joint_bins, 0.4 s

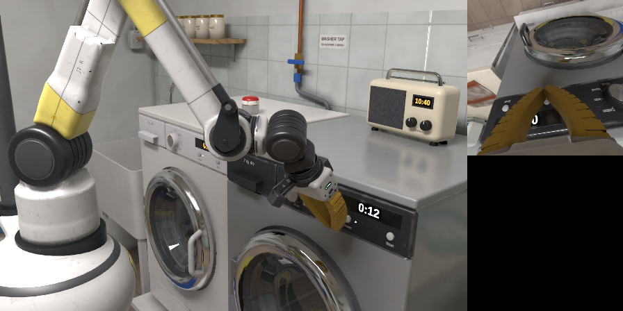R joints 46 26 147 27 67 -52, 496 -328 1057, 57 0 -82, -1 100 0, 0. Torso joints 226. Camera -195 -900 1459, 57 77 -28, 80 -60 0

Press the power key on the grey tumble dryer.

155 89 114 138 140 102 125 128
